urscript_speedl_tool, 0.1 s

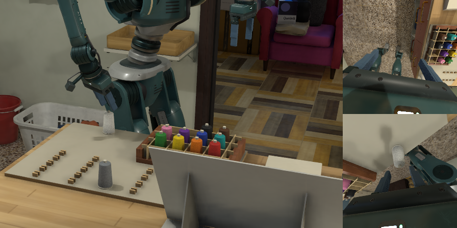R -189 656 1772, 33 90 29, -67 0 75, 51. L 250 448 1880, 0 100 0, -51 0 -86, 110. Base. Camera 772, 1 36 93, 100 -3 0

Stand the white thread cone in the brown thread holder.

speedl(in_tool([0.018, 0.008, 0.049, 0.00, 0.00, 0.00]), a=5) # right
rq_move(137) # right
speedl(in_tool([0.000, 0.000, 0.000, 0.00, 0.00, 0.00]), a=5) # left
rq_move(0) # left
set_base([0.000, 0.000, 0.00])
